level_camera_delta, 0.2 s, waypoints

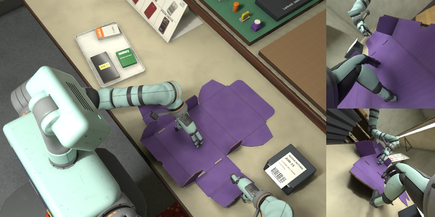R 240 1276 476, -18 93 30, -48 -36 80, 25, tips 14 13 90, 14 63 91, 5 37 62. L 86 1300 677, 3 100 -2, -75 3 66, 81, tips 13 11 102, 17 -89 104, 4 -89 105. Base. Camera 1312, 0 85 52, 100 0 0

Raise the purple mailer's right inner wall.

R497497506501500501493t501507498i500499500m500500500 L499510502499500500500t501494501i500500500m500497501 B500501500
